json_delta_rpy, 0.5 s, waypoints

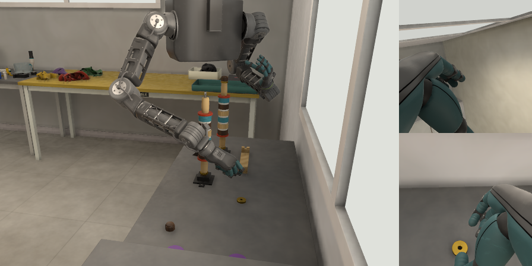R 483 -78 116, -27 40 -88, 82 57 0, 26, tips 16 18 108, 16 74 107, 7 43 74, -10 40 66. L 204 150 492, -18 -76 63, -96 -2 -29, 96, tips 15 12 123, 21 -106 124, 4 -106 125, -13 -107 122. Base. Camera 1513 -599 695, -88 33 -34, 35 94 1

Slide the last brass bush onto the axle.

{"right": {"position": {"x": 35.2, "y": 16.9, "z": -85.5}, "rotation": {"roll": -1.5, "pitch": -0.7, "yaw": -12.0}, "grip": 0.29, "thumb": {"thumb_x": 0.2, "thumb_y": -0.9, "thumb_z": -1.7}, "index": {"index_x": -0.7, "index_y": 1.8, "index_z": 0.5}, "middle": {"middle_x": 0.0, "middle_y": 0.0, "middle_z": 0.3}, "ring": {"ring_x": 0.0, "ring_y": 0.0, "ring_z": 0.3}}, "left": {"position": {"x": 0.0, "y": 0.2, "z": 0.0}}}
